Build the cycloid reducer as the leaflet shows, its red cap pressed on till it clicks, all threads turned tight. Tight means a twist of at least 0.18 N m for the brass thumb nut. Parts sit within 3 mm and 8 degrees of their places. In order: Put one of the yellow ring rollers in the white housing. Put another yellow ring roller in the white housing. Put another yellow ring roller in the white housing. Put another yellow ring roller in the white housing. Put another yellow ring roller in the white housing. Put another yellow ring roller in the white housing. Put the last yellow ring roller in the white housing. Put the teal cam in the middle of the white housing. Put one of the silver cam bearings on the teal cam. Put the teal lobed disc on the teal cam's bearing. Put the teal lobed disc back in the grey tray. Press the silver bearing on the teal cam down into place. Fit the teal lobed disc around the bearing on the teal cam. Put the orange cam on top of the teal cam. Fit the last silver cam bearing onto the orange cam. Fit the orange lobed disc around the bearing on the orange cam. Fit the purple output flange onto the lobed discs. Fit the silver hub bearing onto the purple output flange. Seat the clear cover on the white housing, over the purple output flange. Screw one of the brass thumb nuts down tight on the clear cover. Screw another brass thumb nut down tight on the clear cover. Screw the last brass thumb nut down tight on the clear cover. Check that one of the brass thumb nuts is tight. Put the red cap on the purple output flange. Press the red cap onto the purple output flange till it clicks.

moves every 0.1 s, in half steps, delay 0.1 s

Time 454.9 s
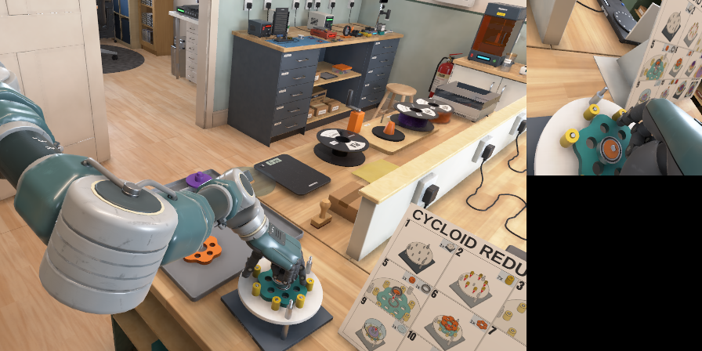C530 R522640392501600503600499494070t515487623i515602625m506544574r490540566l478539559e473561318

R512448501
R500432515499506498500
R477434529500508500500i500512493
R442460550500512500500i500485508
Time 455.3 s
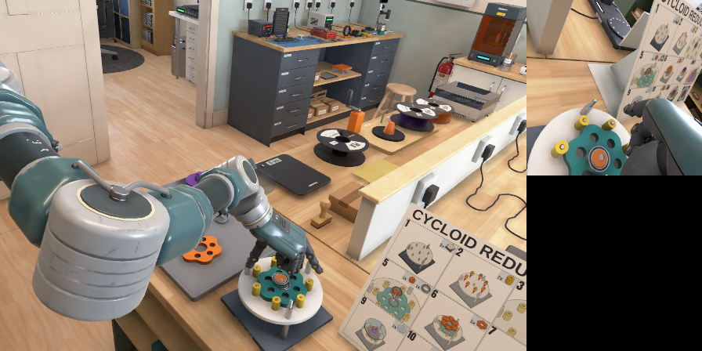C530 R524632392502600503600498492082t515487623i515626613m506544574r490540566l478539559e471561317

R422494561498516499500i500481510
R416522567498516501500i500486507e560492574
R418538566498516501500e563492589
R421544564499516502500e561498603
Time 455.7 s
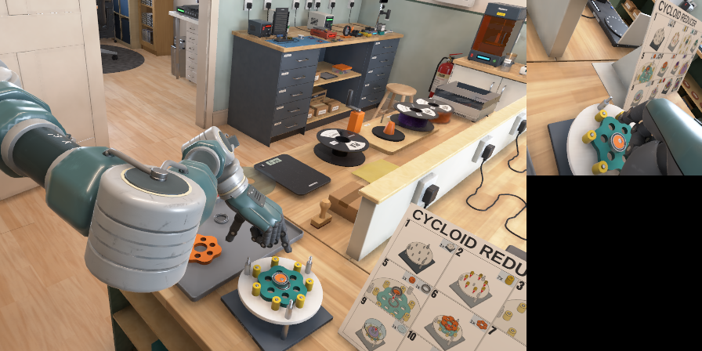C530 R510629403502600502598499482072t515487623i515606624m506544574r490540566l478539559e480560327

R419548564499518502500e557504612
R419546562499518502500
R419546562498516501500
R421550562499516502500
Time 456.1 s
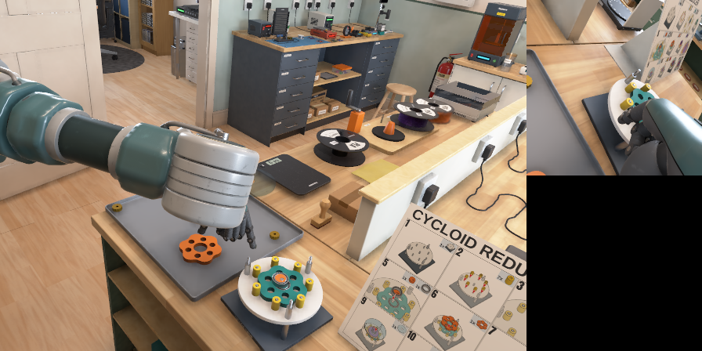C530 R494639417501600501596499470072t515487623i515606624m506544574r490540566l478539559e491560350

R427552558499516502500
R446552543500512500500
R466546525500506500500
R485528510
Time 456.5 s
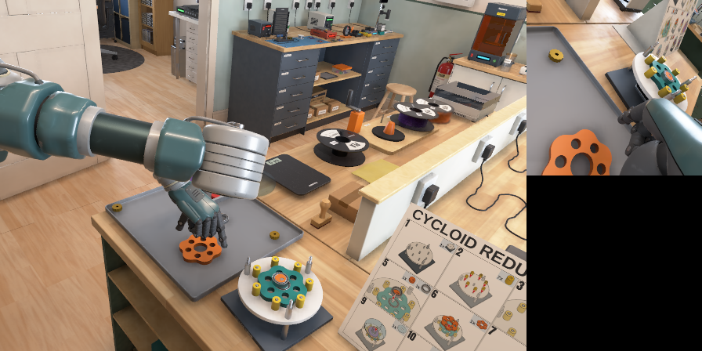C530 R480650428500600500592500461072t515487623i515606624m506544574r490540566l478539559e495569374

hold
R498500499
hold
R498502499
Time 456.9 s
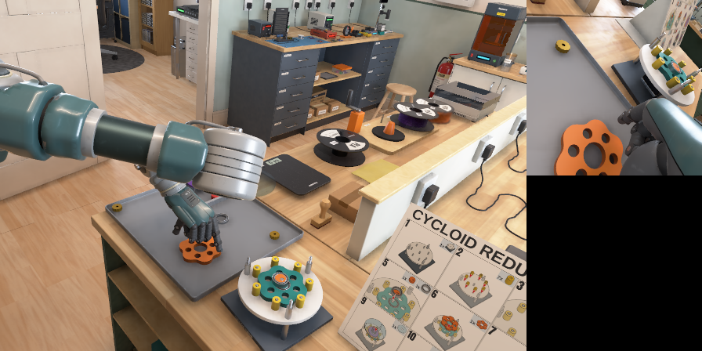C530 R478654429500600501591500460072t515487623i515606624m506544574r490540566l478539559e495572377

R499514498
R497530495499500502500
R497534497
R496528499
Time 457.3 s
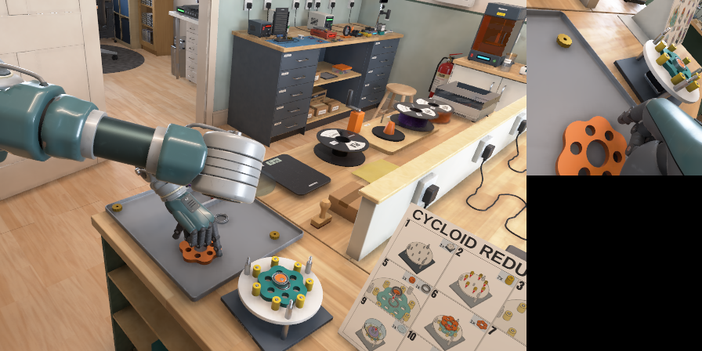C530 R478658429499600500591501460072t515487623i515606624m506544574r490540566l478539559e494573377

R496514499
hold
hold
hold
Rt500503501i500497501
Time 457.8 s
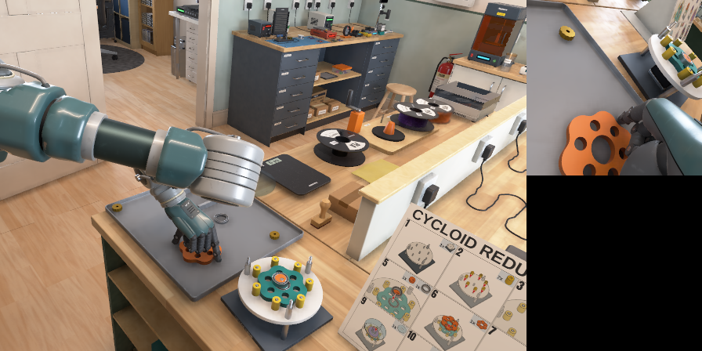C530 R478661429499600500592501460072t515487623i515606624m506544574r490540566l478539559e494575378

Rt500505502i500495502
hold
Rt500505501i500496501
Rt500506500i500495500
Ri500499500
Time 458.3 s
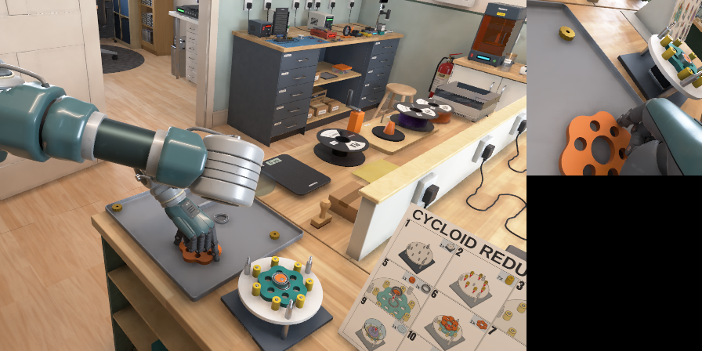C530 R478660429499600500592501460065t515493624i515601625m506544574r490540566l478539559e494575377

Rt500511502i500492502m500500499r500500499l501500499
Rt500524503i500479503m500500497r500500497l501500497
R498496501t501535502i501468502
R498474501m500500497r500500497
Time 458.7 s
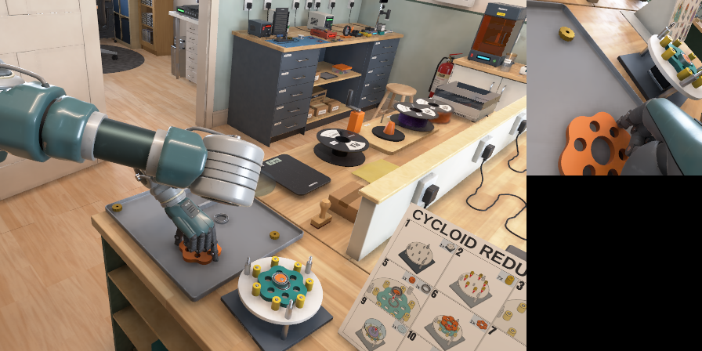C530 R478660429499600500592501460061t515495624i515598626m506544573r490540565l479539558e494575378

R498448499t501535500i501469501m500500497r500500497l500500498
R498424499m500500497l501500498e508454481
R499412498m500500497r500500497l501501498
R506406493500498500500i502468501m500500497r500500497l500501498
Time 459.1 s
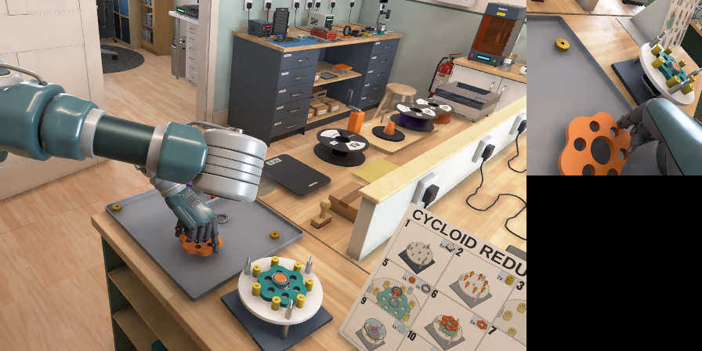C530 R478651429499600500592501460059t515496625i515597626m506544569r490540561l479539555e495570376

R518410482
R539424466500494500500t501533501m500500497r500501497l500500498
R557442448500492500500
R571460435500490500500m500501498l500501498
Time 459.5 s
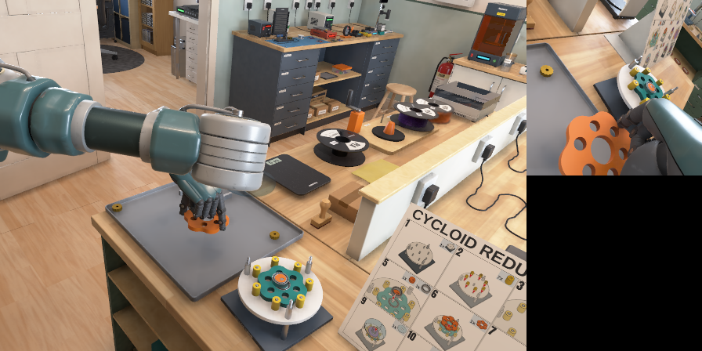C530 R482633425499600501592501462059t515496625i515597626m506544565r490540558l479540553e495560365

R577474429500488500500
R581484428498488499500m500501499r499502499
R582490426499488498500
R584492427501488498500
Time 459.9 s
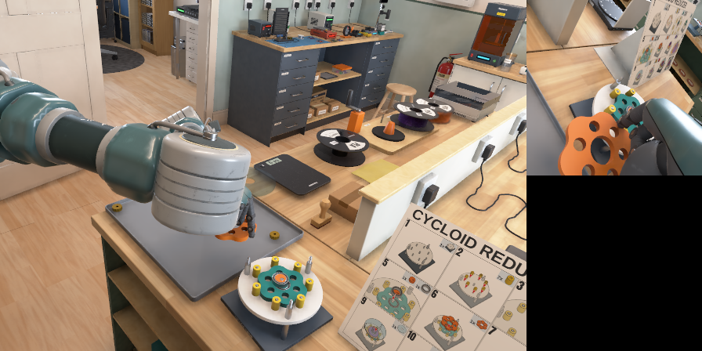C530 R499627411498600500595502469060t515496625i515597626m506545563r490541556l478541551e487558339

R582494426501486498500
R579504429501486498500
R571520435501488498500
R548538456
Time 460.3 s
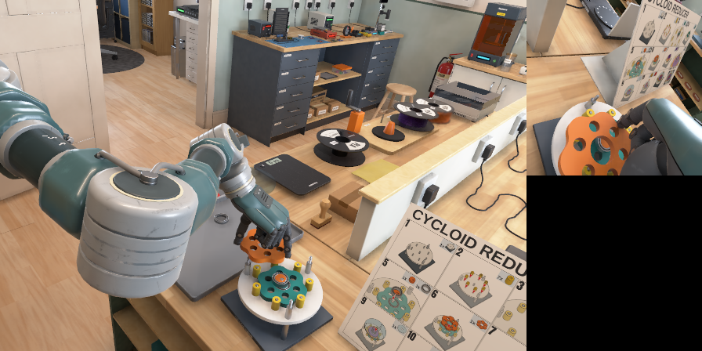C530 R516627396499600500598501478060t515496625i515597626m506545563r490543556l478541551e475560321

R523548478499496498500
R504534493
R498512499
hold
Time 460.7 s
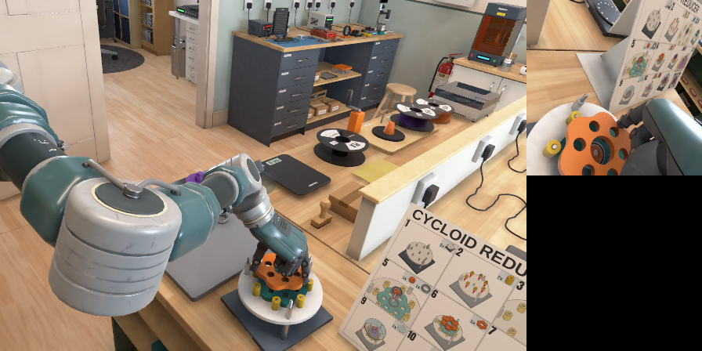C530 R524635389500600500598500482060t515496625i515597626m506545563r490543556l478541551e473561318

hold
hold
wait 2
R498504499504502499500
R497508497508502500500
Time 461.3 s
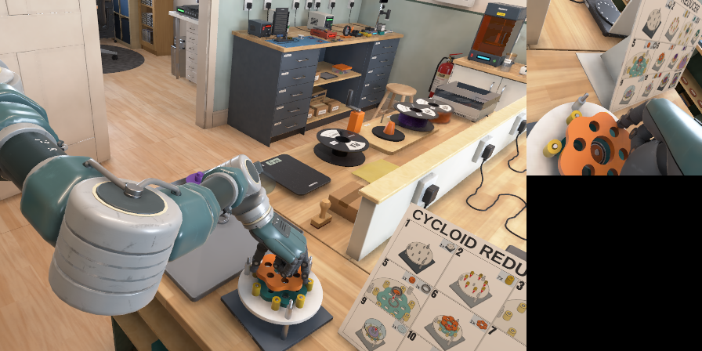C530 R524635389500600500598500482060t515496625i515597626m506545563r490543556l478541551e473561318

R497510497
R496508499
R498506501
hold
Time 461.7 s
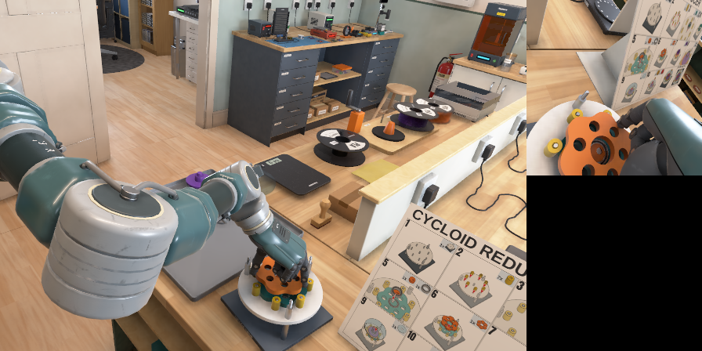C530 R524637389500600503598501481060t515496625i515597626m506545563r490543556l478541551e472561318

R497500503
R495500503
R496500501
R496500499
